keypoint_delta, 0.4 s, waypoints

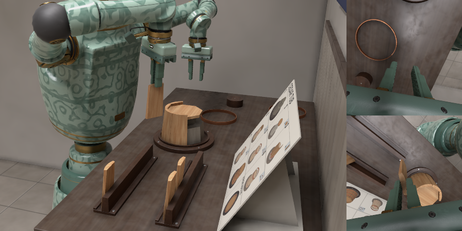R -43 333 1127, -6 99 8, -56 -10 82, 11. L 95 428 1523, -1 100 0, -96 -1 28, 30. Base. Camera 586, 1 36 93, 100 -2 0

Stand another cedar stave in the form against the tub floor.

R555497625497499505524499506 L500500500500500501500500501 B500500500
